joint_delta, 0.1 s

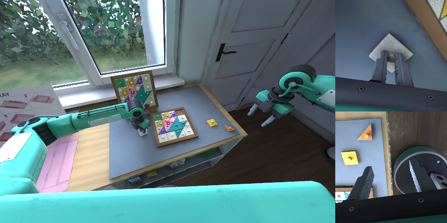R joints 97 84 -93 123 -87 94 105, 432 -431 993, -1 0 -100, -92 -40 1, 60. L joints 64 38 -84 108 67 -87 33, 512 139 792, 0 0 -100, -60 -80 0, 13. Torso joints 614. Base. Head -2 49. Camera 133 -4 1402, 66 -2 -75, -4 -100 0

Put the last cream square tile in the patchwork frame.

L500498500497501499499495 B500500500 E500500
